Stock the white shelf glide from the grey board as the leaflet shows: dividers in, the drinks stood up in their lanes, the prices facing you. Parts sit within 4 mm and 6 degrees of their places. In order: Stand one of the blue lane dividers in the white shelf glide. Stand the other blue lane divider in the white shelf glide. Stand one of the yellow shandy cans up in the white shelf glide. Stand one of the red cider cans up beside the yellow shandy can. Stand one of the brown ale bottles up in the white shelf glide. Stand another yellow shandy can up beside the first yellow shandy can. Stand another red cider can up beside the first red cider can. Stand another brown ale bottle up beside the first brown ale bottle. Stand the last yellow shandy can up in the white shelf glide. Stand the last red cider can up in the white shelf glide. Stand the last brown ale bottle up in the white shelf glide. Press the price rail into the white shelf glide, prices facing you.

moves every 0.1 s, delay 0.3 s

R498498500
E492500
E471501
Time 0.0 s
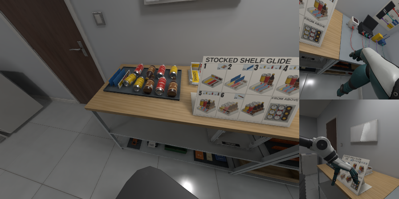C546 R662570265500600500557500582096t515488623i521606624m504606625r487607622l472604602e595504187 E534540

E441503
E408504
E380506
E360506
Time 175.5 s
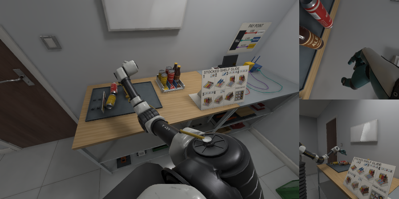C545 R466600434534551579408501540027t515517624i515576625m506543574r490541566l479539559e501606323 E460543

hold
hold
hold
hold
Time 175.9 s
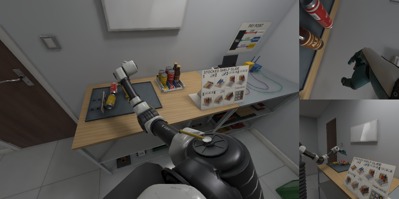C545 R465600434534551579408501539027t515517624i515576625m506543574r490541566l479539559e501606323 E460543

R493502493497498500500t500488500i500512500
R486507487494496501500i500513500
R478511480490493502500t500490500
R473516475487491503500
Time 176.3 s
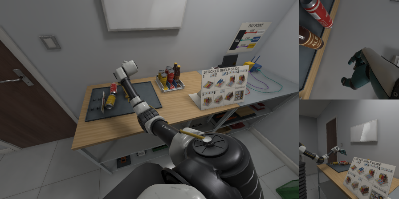C545 R465600434534551579408501539027t515517624i515576625m506543574r490541566l479539559e500606323 E460543

R469518473486490503500
R468520473485490503500
R468520472484490503500
R469519473484490503500
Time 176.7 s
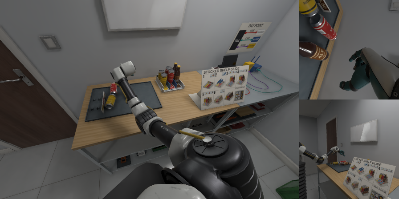C545 R457606427526562574405503531045t515505624i515589625m506543574r490541566l479539559e498606321 E460543

R468520473484490503500
R468520473485490503500
R469519473485490503500
R471517475486491503500
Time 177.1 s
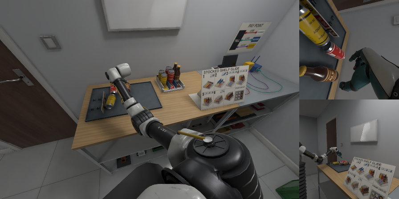C545 R443615416513578561401504516046t515505624i515589625m506543574r490541566l479539559e493605320 E460543

R477514481489493503500
R483510485492495502500
R492504492496497501500
hold
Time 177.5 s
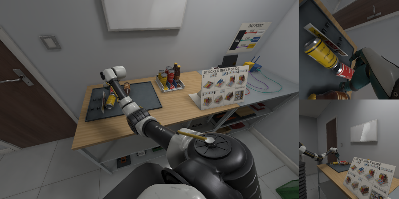C545 R430625405503590544400502501046t515505624i515589625m506543574r490541566l479539559e489602319 E460543

hold
hold
hold
hold
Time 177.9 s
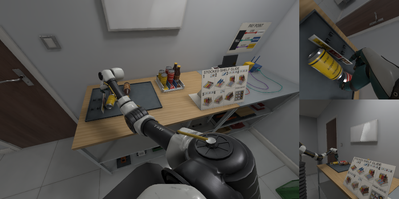C545 R425628401499593537400500496046t515505624i515589625m506543574r490541566l479539559e487600319 E460543

hold
R500498499
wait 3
R500509498
R500519498
R500526498
R500525498
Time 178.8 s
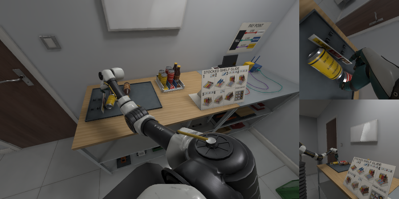C545 R425628401499593537400500496046t515505624i515589625m506543574r490541566l479539559e487600320 E460543

R500523498
R500517498t500506500i500494500
R500510498t500512500i500488500
Rt500511500i500488500
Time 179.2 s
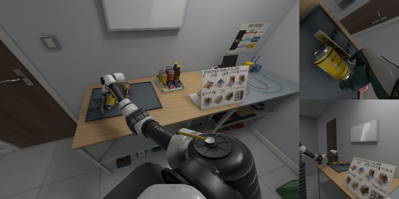C545 R425638401499593537400500496046t515505624i515589625m506543574r490541566l479539559e488602318 E460543

R500499499t500499500i501500500
Rt501504500i501497500
Rt501510499i501491499m500500497r500500497l501500498
Rt501514499i501487499
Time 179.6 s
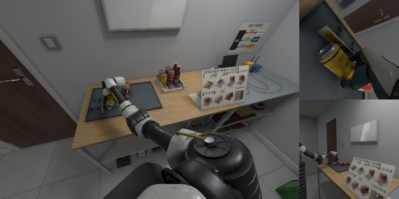C545 R425643401499593538400500496035t515511625i515580626m506543574r490541566l479539559e489603318 E460543

Rm500500497r500500497l501500497
R500494500t501516498i501485498m500500497r500500497
R500487502m500500497l501500497
R499475504m500500497r500500497
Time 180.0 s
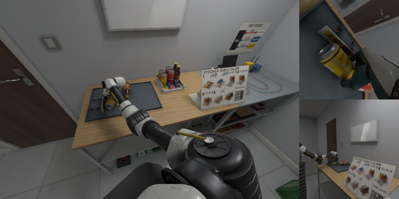C545 R425643401499593538400500496034t515512625i515580625m506543571r490541563l479539558e489603318 E460543

R499463502t500515498m500500497l500500498
R500461493m500500497r500501497l500500498
R501467481
R501479471m500501498r499501498l500501498
